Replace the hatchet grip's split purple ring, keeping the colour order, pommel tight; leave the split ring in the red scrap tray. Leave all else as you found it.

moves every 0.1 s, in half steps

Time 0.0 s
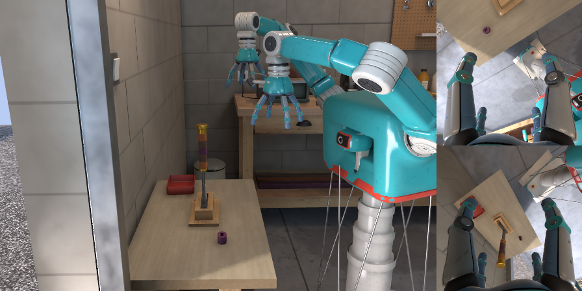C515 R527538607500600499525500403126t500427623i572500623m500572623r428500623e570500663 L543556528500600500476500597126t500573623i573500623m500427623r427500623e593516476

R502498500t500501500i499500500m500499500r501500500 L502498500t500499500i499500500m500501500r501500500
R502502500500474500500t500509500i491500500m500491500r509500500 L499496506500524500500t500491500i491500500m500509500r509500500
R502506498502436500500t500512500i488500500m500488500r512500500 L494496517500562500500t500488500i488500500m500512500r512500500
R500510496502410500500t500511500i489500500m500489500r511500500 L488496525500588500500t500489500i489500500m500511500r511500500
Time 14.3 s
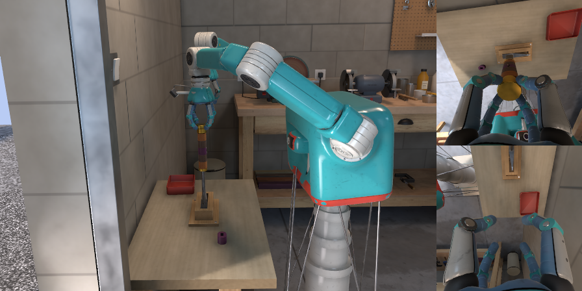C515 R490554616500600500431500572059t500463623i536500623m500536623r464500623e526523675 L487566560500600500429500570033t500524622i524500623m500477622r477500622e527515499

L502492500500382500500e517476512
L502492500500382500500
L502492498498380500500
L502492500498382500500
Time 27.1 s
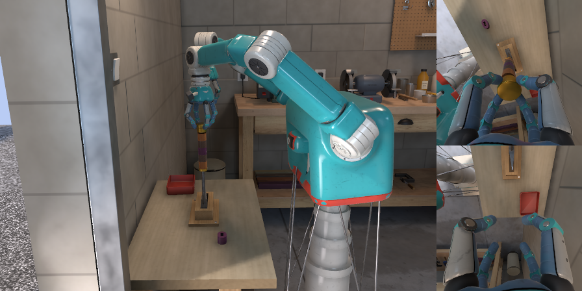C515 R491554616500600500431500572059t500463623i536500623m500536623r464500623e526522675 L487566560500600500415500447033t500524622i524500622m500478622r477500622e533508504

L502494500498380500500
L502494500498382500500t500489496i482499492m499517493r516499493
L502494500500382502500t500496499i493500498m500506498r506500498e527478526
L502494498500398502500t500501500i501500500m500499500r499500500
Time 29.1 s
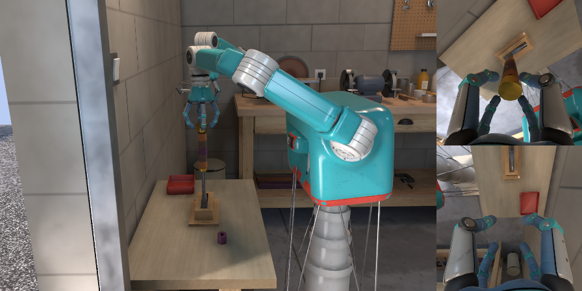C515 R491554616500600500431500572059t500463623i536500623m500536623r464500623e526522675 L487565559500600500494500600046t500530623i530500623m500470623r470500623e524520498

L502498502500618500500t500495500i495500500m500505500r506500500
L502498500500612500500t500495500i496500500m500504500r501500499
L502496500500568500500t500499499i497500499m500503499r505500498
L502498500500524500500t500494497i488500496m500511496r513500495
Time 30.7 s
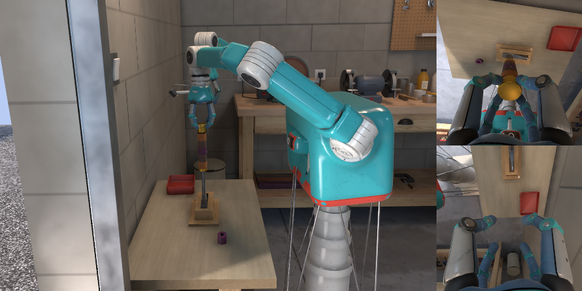C515 R491554616500600500431500572059t500463623i536500623m500536623r464500623e526523675 L487565559500600500416500554033t500524623i523500623m500478622r477500623e528514499

L502492500498380500500
L502492500498380500500e522472516
L504492500500382502500
L504492500500382502500
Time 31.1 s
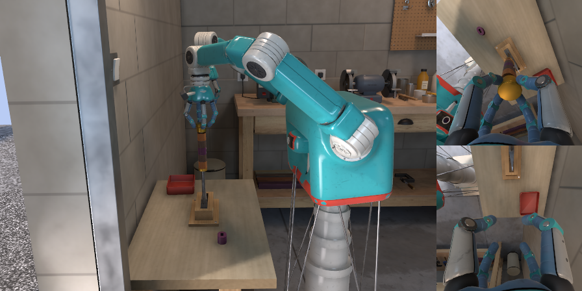C515 R490554616500600500431500572059t500463623i536500623m500536623r464500623e526522675 L487565560500600500406500467033t500524623i523500623m500478622r477500623e532509502

L502492500498382500500
L502492500498380500500
L502492500500380500500
L504496498500380500500e527478526
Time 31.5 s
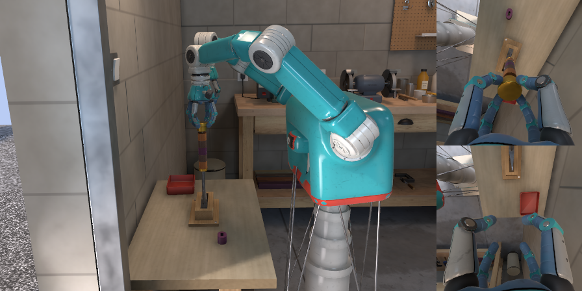C515 R491554616500600500431500572059t500463623i536500623m500536623r464500623e526522675 L487565560500600500467500406033t500524623i523500623m500478622r477500623e536505507

L502496498500390500500
L502488500498432500500
L502480498500476500500
L502484498500496500500
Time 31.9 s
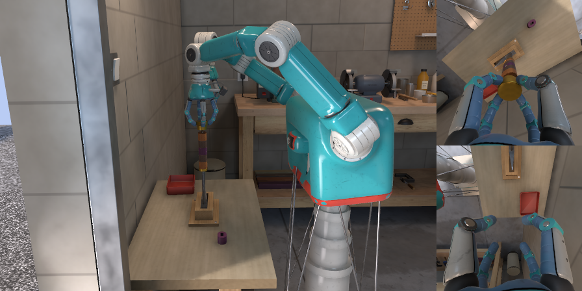C515 R491554616500600500431500572059t500463623i536500623m500536623r464500623e526522675 L487563559500600500519500402033t500524623i523500623m500478622r477500623e540502510

hold
L502494502
Li476501488r525501488
hold
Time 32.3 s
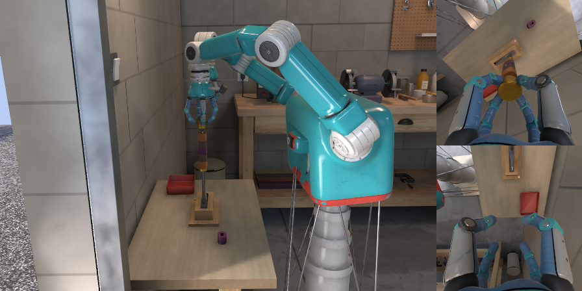C515 R491554616500600500431500572059t500463623i536500623m500536623r464500623e526522675 L487562559501600500519500402033t500524623i523500623m500478622r477500623e540502511

L504494498
L501480490500502500500
R502498496t500504500i496500500m500496500r504500500 L497468474500506502500
R502500480 L494472440500512502500
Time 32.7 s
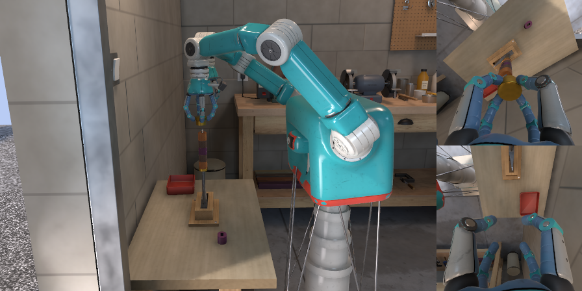C515 R490554615500600500431500572057t500465623i535500623m500535623r465500623e526522675 L486559555500600500516500401033t500524623i523500623m500478622r477500623e541501508

R500502458t500504500i496500500m500496500r504500500 L489486407500520500500
R497504426t500506499i490500498m500490498r510500498 L485506387500526498500i476501488r525501488
R494508402500498500500t500501500i499500500m500499500r501500500 L485524385500530500500i476501488r525501488
R493510386 L487548393500534500500i476501487r525501488
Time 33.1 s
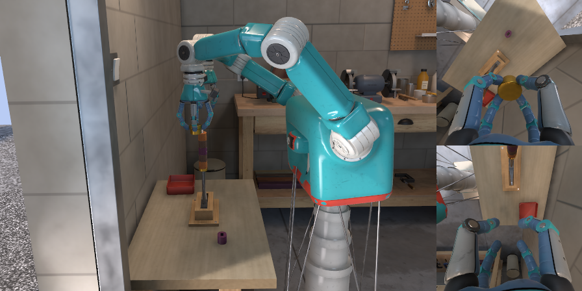C515 R489556597501600500430500571046t500469623i529500623m500529623r471500623e520522663 L483562531500600500495500400033t500524623i523500623m500478622r477500623e541501491

R492512382e474494396 L491566406500534500500
R493512384500498502500 L491584425500534500500
R495510384 L494600440498536500500i476501488r525501488e482534456
R496510396 L496610458498534500500i476501488r525501488e477536470
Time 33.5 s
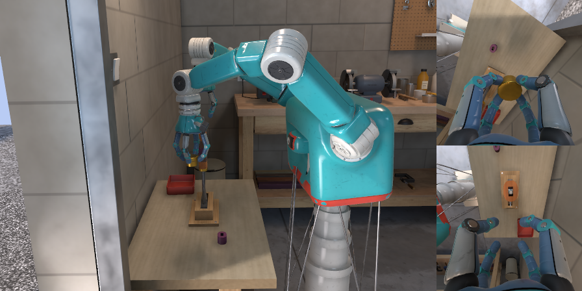C515 R488559572500600500429500571050t500468623i532500623m500532623r468500623e516521639 L481583515500600500469500405033t500524623i523500623m500478622r477500623e539508477

R496508414 L499614470500532500500i476501488r525501488e469550469
R496506438 L500616480500530500500i476501488r525501488e463562469
R498502460 L499614488500528500500i476501488r525501488
R502498482500498500500 L502616496500528500500i476501488r525501488
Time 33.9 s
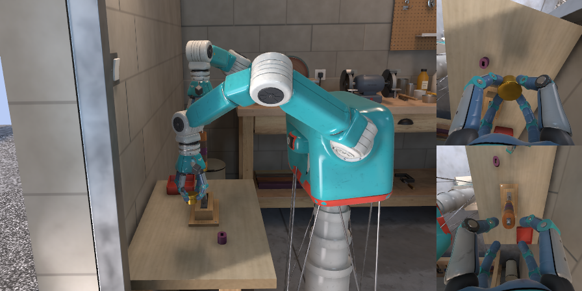C515 R487561559500600500429500571050t500468623i532500623m500532623r468500623e517523624 L480610511501600500448500415033t500524623i523500623m500478622r477500623e531520471

L502612500500526502500i476501488r525501488
L502606500500524502500i476501488r525502488
R502498500 L504596500500522500500i476502488r525502488
L502576500500518500500i476502488r525502488
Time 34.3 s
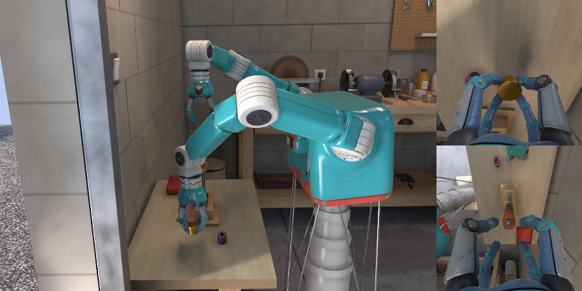C515 R487561559500600500429500570050t500468623i532500623m500532623r468500623e517523623 L480633511501600500434500425033t500524623i523500623m500478622r477500623e523533473

L502560500500514500500i476502488m500522489r525502488
L502542500500510500500t500485493i476502488r525502488
L502528500500506502500i476502488r525502488
L502512502500504502500i476502488r525502488
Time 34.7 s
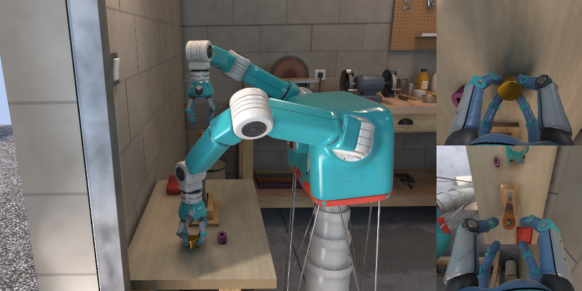C515 R487561559500600500429500570050t500468623i532500623m500532623r468500623e517523623 L480642511500600500429500430033t500524622i523500623m500478622r477500623e520540474

Li476502488r525502488
Li476502488r525502488
Li476502487r525502488
R502500500t500503500i497500500m500497500r503500500 L500500500t500488495i481501491m500517492r519501491
R502516500500498500500i495500499m500495499r505500499 Lt500496499i493501498m500506498r507501498
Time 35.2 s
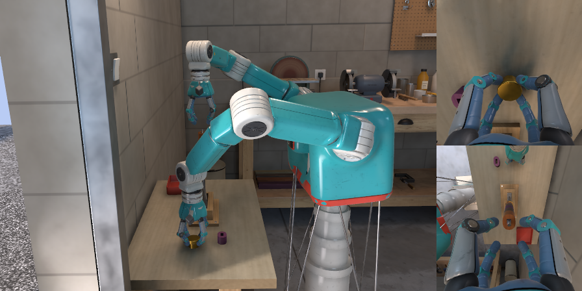C515 R487561559500600500429500570049t500469623i531500623m500531623r469500623e517523623 L480642511500600500428500430033t500524622i523500623m500478622r477500623e520540474

R502536500500496500500i497500500m500497500r503500500 Lt500501500i501500500m500499500r499500500
R502558498t500503499i494500498m500494498r506500498 Lt500502500i502500500m500498500r498500500
R502572500500498500500t500508497i488500496m500488496r512500496 L502496500t500500499i499500500m500501500r500500499
R502572500t500500501i501500500m500501500r499500500 L502478500t500501500i501500500m500499500r499500500
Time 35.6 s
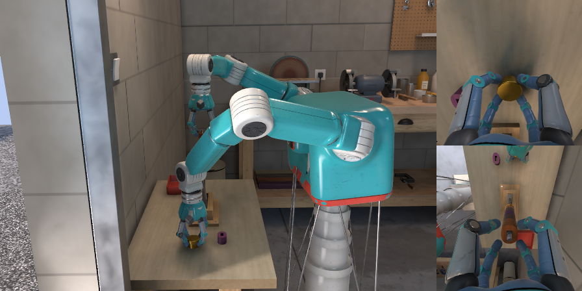C515 R487573559500600500427500569038t500473622i525500622m500525622r475500622e513529626 L480642511500600500428500431037t500527623i526500623m500476623r475500623e520540474

R502564500t500501502i500500502m500500502r500500502 L506458501t500505500i506500500m500494500r493500500
R504546500t500501502i505500502m500505502r495500502 L533450509t500507501i507500500m500492500
R502530502t500504500 L564456514t500505500m500493500
R502514502t500506499 L580474518t500501500i503500500m500496500r498500500e523466484
